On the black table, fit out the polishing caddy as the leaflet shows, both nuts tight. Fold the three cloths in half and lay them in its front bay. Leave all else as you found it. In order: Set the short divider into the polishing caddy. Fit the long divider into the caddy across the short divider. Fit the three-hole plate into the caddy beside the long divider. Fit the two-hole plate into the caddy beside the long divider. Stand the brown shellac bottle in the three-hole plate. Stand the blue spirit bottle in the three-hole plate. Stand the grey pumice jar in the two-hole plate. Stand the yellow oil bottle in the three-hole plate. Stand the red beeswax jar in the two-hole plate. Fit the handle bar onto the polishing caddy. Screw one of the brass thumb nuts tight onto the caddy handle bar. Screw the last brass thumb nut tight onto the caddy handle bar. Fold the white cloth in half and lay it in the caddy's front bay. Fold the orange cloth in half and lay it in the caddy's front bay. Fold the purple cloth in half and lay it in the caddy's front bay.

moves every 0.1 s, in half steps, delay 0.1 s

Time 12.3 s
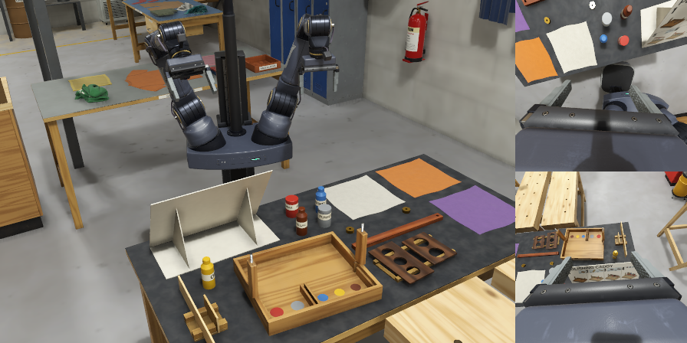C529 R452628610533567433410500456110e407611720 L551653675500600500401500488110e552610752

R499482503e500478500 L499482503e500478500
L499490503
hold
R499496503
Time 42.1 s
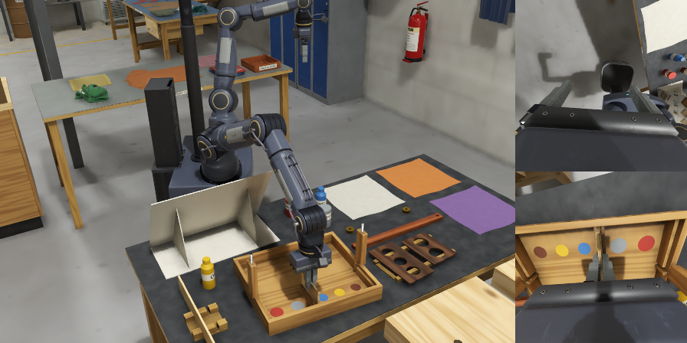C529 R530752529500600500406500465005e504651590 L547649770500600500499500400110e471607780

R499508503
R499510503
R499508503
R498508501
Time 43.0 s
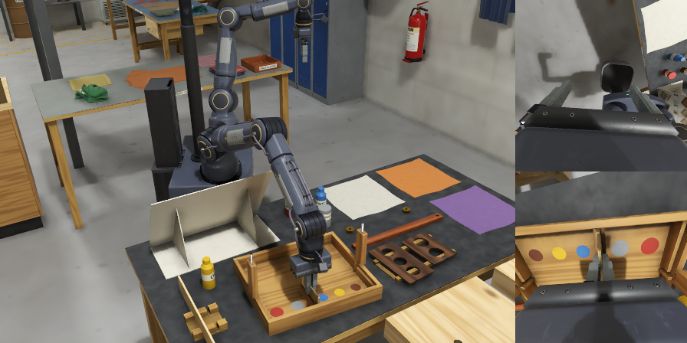C529 R530755529500600500407500465005e505653589 L547649770500600500499500400110e471607780

hold
R498498501
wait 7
R498498501
hold
R500498500
hold
R499498498
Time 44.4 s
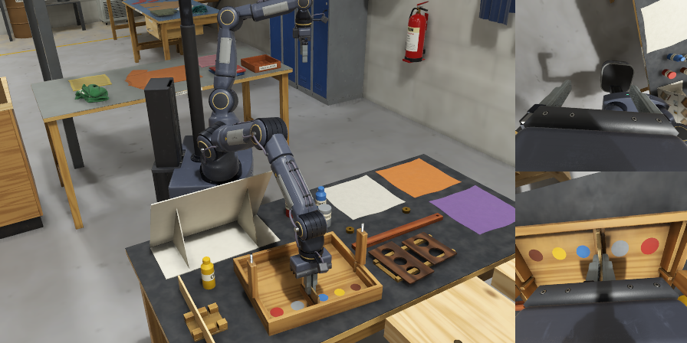C529 R531755529500600500406500465005e505653589 L547649770500600500499500400110e471607780

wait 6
R498500501
hold
R498502501
hold
R499504503
hold
R499506503
hold
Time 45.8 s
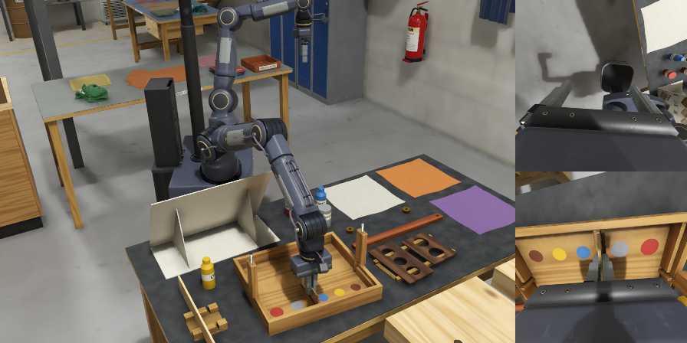C529 R531755528500600500407500465005e505654589 L547650770500600500499500400110e471607780

R497508502
hold
R497510502
hold
hold
R499506503
R498500501499500498521
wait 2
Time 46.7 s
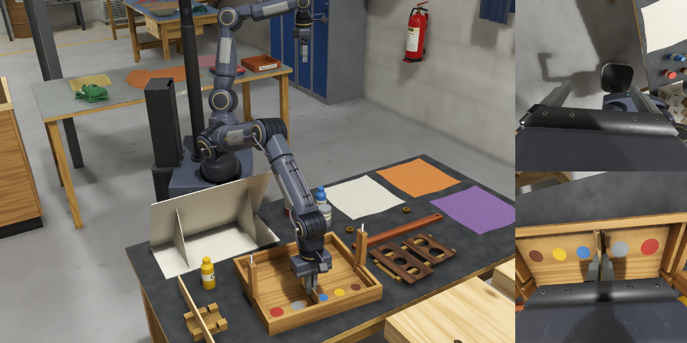C529 R531755528501600499407500465006e504653589 L547650770500600500499500400110e471608780

hold
hold
hold
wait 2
R499490503
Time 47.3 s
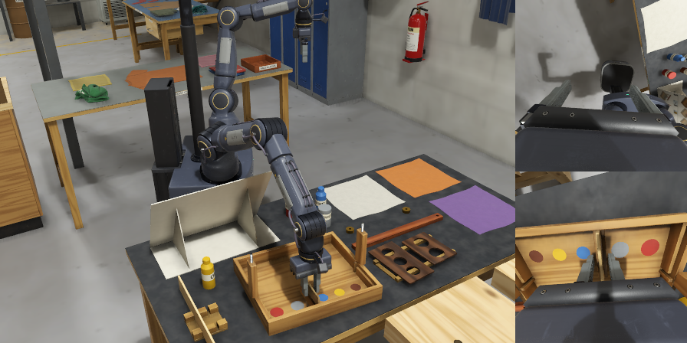C529 R531755528501600499407500464026e504653589 L547649770500600500499500400110e471607780

R499482503
R497468502
R493456504501498502500
R485444509
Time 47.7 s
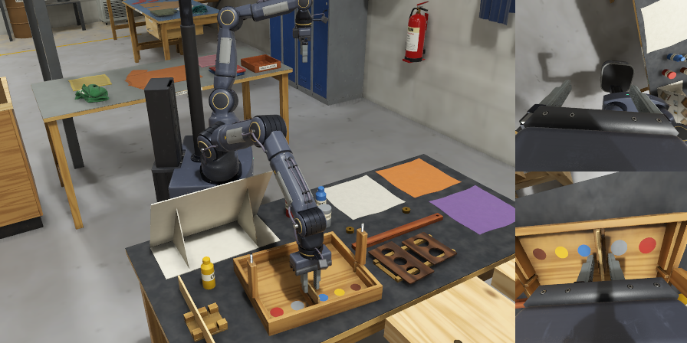C529 R530750529500600499407500464026e503650591 L547649770500600500499500400110e471607780

R475438517
R457438526
R439440534
R430442539
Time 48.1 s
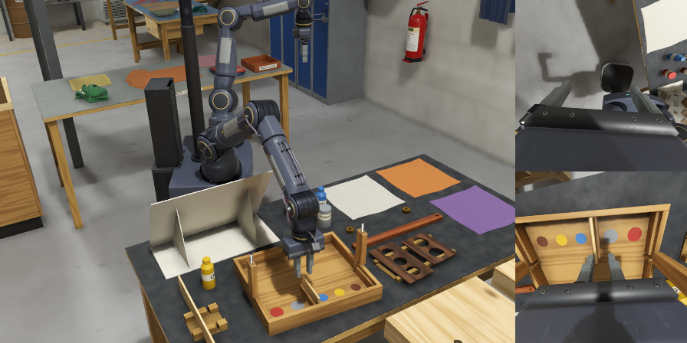C529 R524739532500600500407500464026e500641594 L547649770500600500499500400110e471607780

R428444540
R424448536503500501500
R421456528503498501500
R415466518
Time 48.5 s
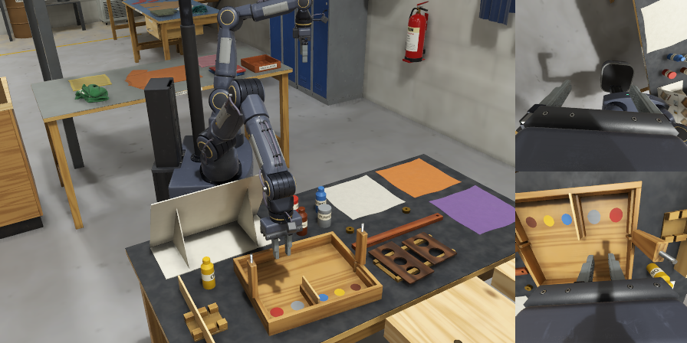C529 R507727540500600500407500463026e487624602 L547649770500600500499500400110e471607780

R409476507500498500500
R406482498500498500500
R405484496501498502500
R407486497501498502500
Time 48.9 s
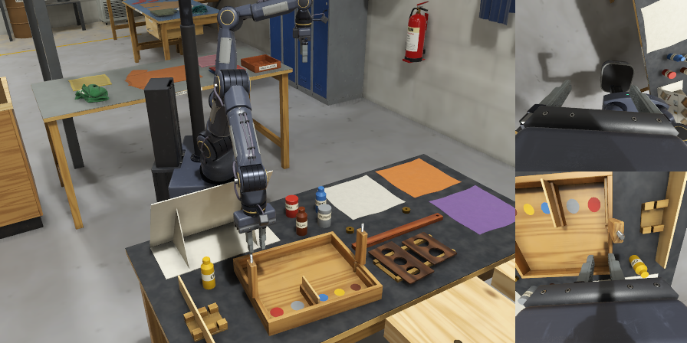C529 R490723541500600500408500462026e480620604 L547649770500600500499500400110e471607780

R416488496500498500500
R431490497500498500500
R446492499
R465494500
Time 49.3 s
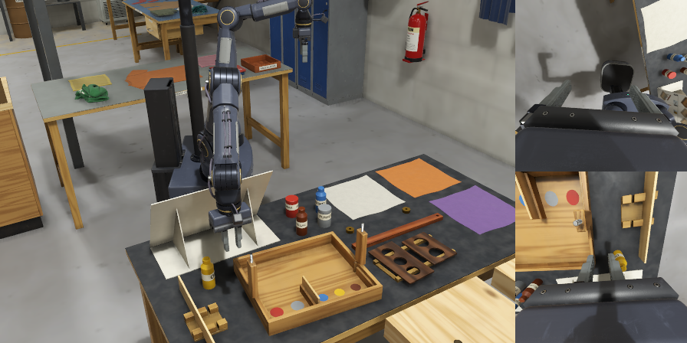C529 R474721540500600501408500461026e474618605 L547649770500600500499500400110e471607780

R477496500
hold
R496498500
hold
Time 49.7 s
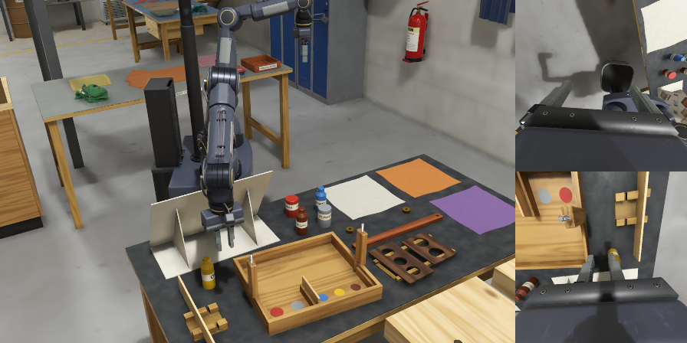C529 R470720540500600501408500461026e472618605 L547649770500600500499500400110e471607780

hold
R495500496
R489504490500498500500
R482510481
R475516470
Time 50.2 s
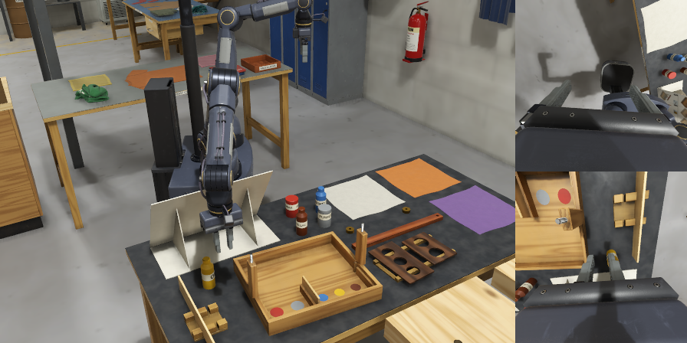C529 R468722538500600501408500460026e473620602 L547650770500600500499500400110e471607780

R467522457
R458526446497498499500
R452532438
R450536435
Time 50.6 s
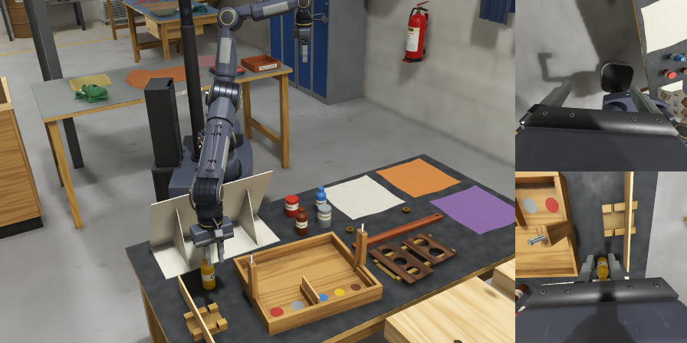C529 R460727526500600500409500459026e473629593 L547649770500600500499500400110e471607780

R453544437500498500500
R460552440
R466562446
R475566454497498499500
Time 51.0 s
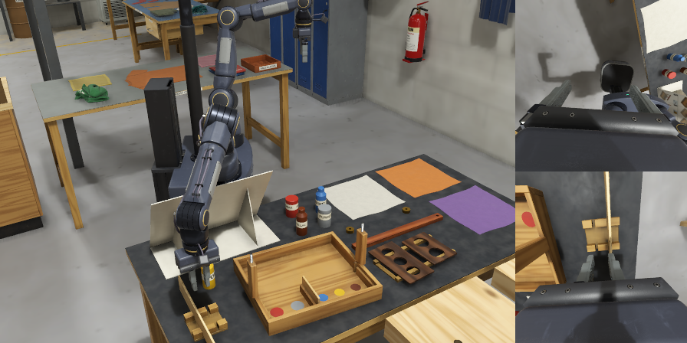C529 R452737515500600501409500458026e471640583 L547649770500600500499500400110e471607780

R484560472
R493550488
R496542498
R497536499
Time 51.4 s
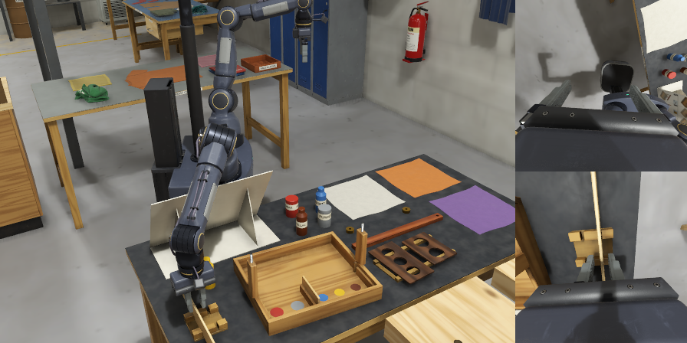C529 R450749509500600500410500457026e468652576 L547649770500600500499500400110e471607780

R498530501
R501522502
R499514503
R499508503
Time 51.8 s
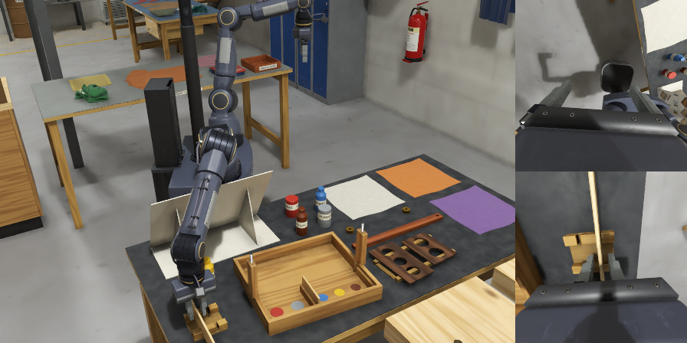C529 R450756509500600499410500457026e468656574 L547649770500600500499500400110e471607780

hold
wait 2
R498498501500500500474
hold
hold
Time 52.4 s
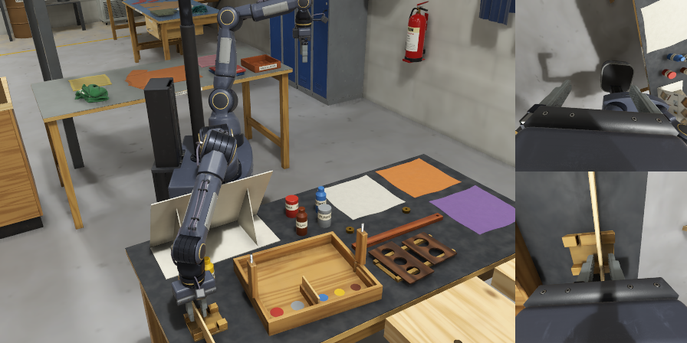C529 R450756509500600500410500457026e468657574 L547649770500600500499500400110e471607780

hold
hold
hold
hold
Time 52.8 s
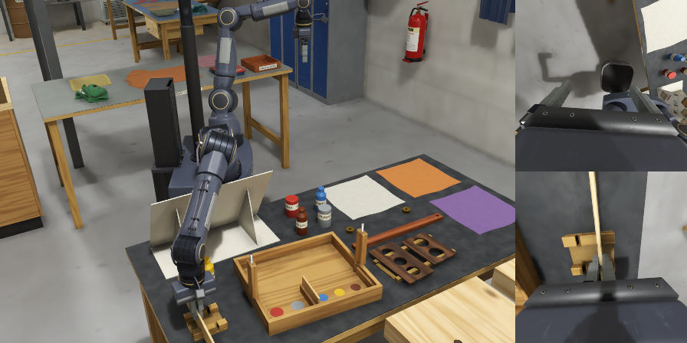C529 R450756509500600500410500457005e468657574 L547649770500600500499500400110e471607780

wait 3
R499494503
R499490503
R499482503
R498476501
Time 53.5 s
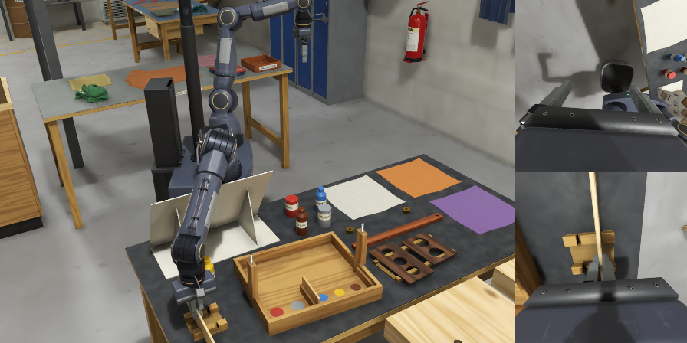C529 R450755509500600500410500457005e468656574 L547649770500600500499500400110e471607780

R498468501
R498458501
R499444503
R502430503
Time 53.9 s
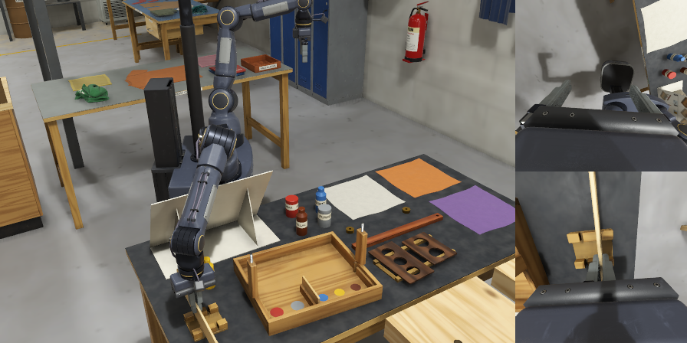C529 R450748509500600499410500457005e468653575 L547649770500600500499500400110e471607780

R503414505500498500500
R504404507
R505398509
R507400508500498500500
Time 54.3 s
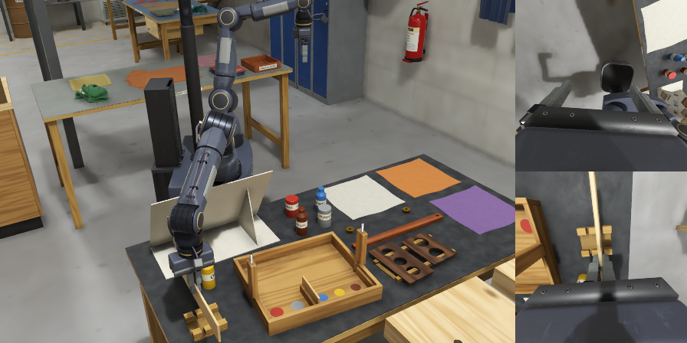C529 R451730510500600499410500457005e468644580 L547649770500600500499500400110e471607780

R515408510500494500500
R523420515500488500500
R541436522500478500500
R554452528502470499500
